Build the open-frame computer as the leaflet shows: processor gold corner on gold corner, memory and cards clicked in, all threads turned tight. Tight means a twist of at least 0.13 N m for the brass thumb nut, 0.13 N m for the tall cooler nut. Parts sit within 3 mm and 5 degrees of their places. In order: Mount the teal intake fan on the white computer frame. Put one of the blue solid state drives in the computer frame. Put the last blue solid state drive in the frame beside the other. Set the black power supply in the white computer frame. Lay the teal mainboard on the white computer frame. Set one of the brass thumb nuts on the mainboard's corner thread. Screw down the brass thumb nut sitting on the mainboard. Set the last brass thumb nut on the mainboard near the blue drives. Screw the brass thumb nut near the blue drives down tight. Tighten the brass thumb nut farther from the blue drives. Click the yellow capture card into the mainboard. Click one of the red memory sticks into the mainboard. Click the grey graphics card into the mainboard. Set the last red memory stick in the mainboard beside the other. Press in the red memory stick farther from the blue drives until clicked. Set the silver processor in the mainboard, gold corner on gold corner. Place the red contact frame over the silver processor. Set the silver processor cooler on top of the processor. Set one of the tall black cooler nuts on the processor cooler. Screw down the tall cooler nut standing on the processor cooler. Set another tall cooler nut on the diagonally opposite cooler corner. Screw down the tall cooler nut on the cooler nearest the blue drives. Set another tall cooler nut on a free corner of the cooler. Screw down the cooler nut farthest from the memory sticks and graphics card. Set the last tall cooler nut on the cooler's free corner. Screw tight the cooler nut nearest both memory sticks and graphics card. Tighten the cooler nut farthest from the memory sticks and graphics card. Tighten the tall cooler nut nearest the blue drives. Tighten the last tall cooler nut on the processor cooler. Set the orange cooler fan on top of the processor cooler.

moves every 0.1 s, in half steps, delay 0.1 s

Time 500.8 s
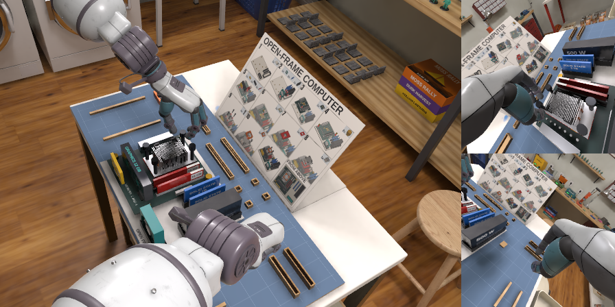C548 R524686346500600500573500569008t521538653i523579655m508555593e435598245 L481705451499600499400499505025t522465653i534420655m509419654e367619520

hold
hold
L501500502500500500500
Lt500498500i500503500
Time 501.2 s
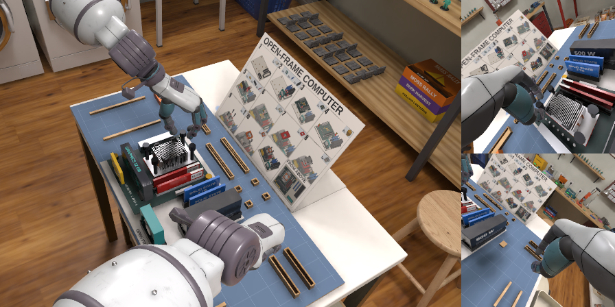C548 R524686346500600500573500569008t521538653i523579655m508555593e435598245 L481705450499600500400499499025t522465653i534420655m509419654e368619520

L501502502t500495500i500506500m500504501
L498506501t500495500i500506500
Lt500495500i500506500m500504500
L500502500t500496500i500506500m500506500
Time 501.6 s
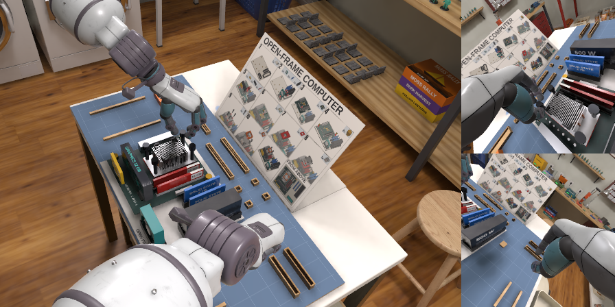C548 R524686346500600500573500569008t521538653i523579655m508555593e435598245 L481706451499600500400499499016t522460653i534425655m509423655e367620520

Lt500496500i500501500
Lt500496500i500500499m500505500
Lt500501500m500506500
Lt500495498i499506498m500503498
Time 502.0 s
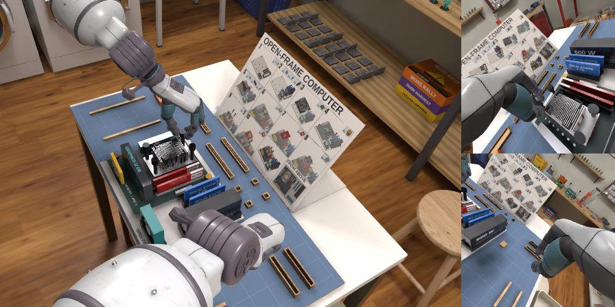C548 R524686346500600500573500569008t521538653i523579655m508555593e435598245 L481706451499600500400499499010t522457654i534426655m509428655e367620520

Lt501485495i498511497m500507496
Lt502478492i498513496m499508494
Lm499508496
L500498500500502500500
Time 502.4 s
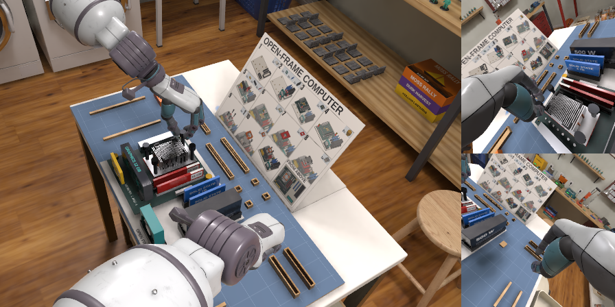C548 R524686346500600500573500569008t521538653i523579655m508555593e435598245 L481706451499600500400499499005t522455653i534429655m508431653e367620520

L500498500500516500500t502480493i497512496m500506498
L501498502500530500500t502479493
L501498502500538500500i497513495
L501498502500538500500t503476491i497515495m500507497
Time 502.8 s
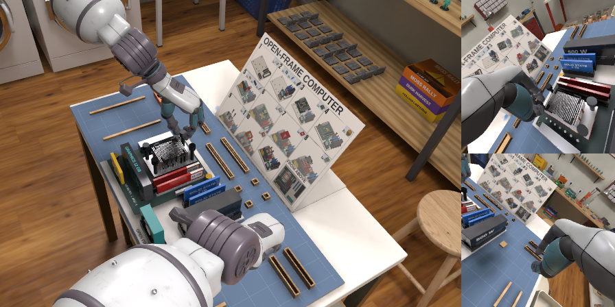C548 R524686346500600500573500569008t521538653i523579655m508555593e435598245 L481706451499600500401499514005t522455653i534429655m508431653e366619520

L501498502500536500500t503473489i497516494m500509496
L501498502500536500500i496516494e502486499
L501498502499534502500
L500498500499534502500
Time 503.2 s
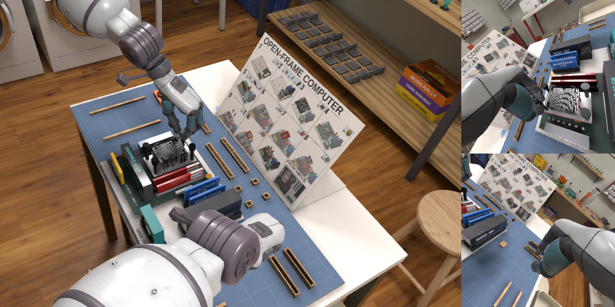C548 R524686346500600500573500569008t521538653i523579655m508555593e435598245 L481706451499600501408499540004t522455653i535429655m509431653e366617521

L500498500500532500500
L500498500500532500500
L500498500500530500500e505516496
L500498500500530500500
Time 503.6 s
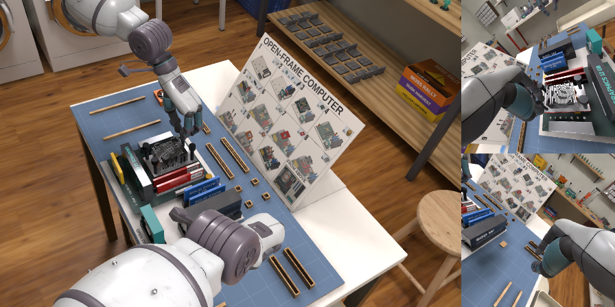C548 R524686346500600500573500569008t521538653i523579655m508555593e435598245 L481706451500600500422499562004t522455653i534428655m508431653e367620520

L500498500500530500500
L500498500500528500500
L498498501501526502500
L498498501501526502500e512512490
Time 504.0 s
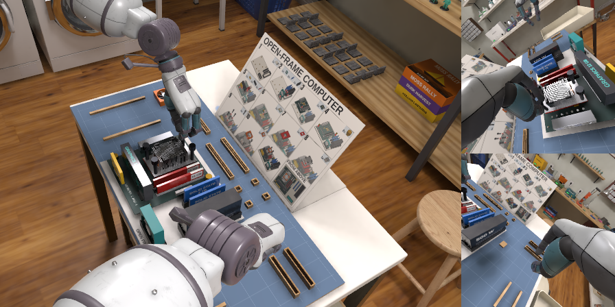C548 R524686346500600500573500569008t521538653i523579655m508555593e435598245 L481706451500600500435500576004t522455653i534428655m508431653e367624519

L498498501500526500500
L498498501500524500500
L498498501501522502500t502479492i497514494m500506497
L498498501501520502500t502480493i497514495m500505498
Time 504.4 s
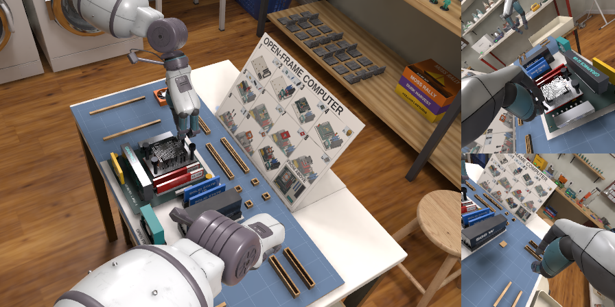C548 R525686346500600500573500568008t521538653i523579655m508555593e435598245 L481706451500600500450500587004t522455653i534428655m508431653e370627517

L498498501501514502500
Lt502478491i496515494m500507496
Lt503475490i496517493m500508496
Lt503474489i496518493m500509496
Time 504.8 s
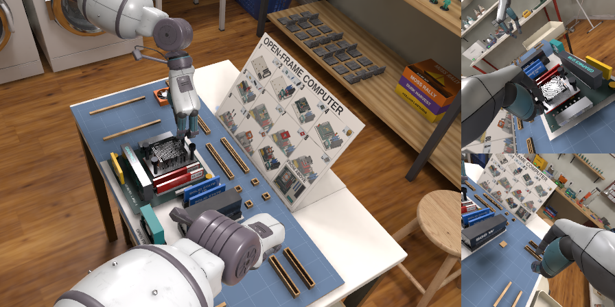C548 R525686346500600500573500569008t521538653i523579655m508555593e435598245 L481706451500600500457500590005t522454653i534428655m508431653e372629516

L498498501500500500500
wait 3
Lt503478491i496515494m499508496
Lt501490497i498506498m500503499
L498498499t500501500i500499500m500499500
hold
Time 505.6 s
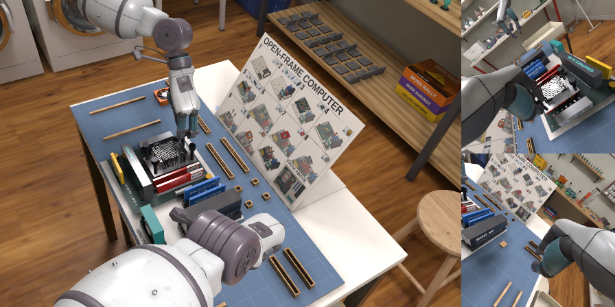C548 R524686346500600500573500569008t521538653i523579655m508555593e435598245 L481706451500600500458500591005t522455653i535428655m508430654e371629516

Li500499500m500499500
Lt500500499m500499500
Lt500502500i500498500m500497500
Lt500506500i499494499m501493500
Lt500509501i499492499m501490500
